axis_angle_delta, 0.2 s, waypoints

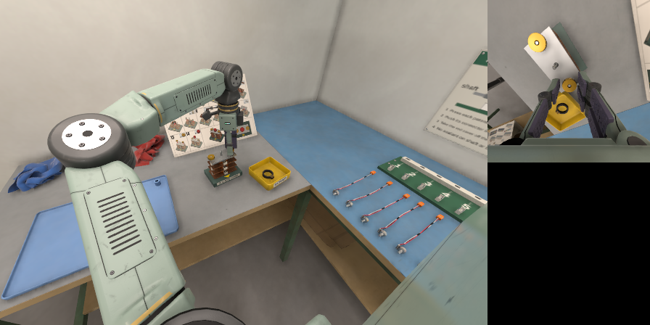R 722 -284 921, 0 0 -100, 84 -54 0, 31. Base. Camera 228 -44 1318, 65 -39 -65, -52 -86 0

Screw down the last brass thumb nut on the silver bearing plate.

position: 0.1 0.0 0.1; rotation: 0.00 0.00 1.00 17.8; gripper: 0.9
base: 0.0 0.0 0.0
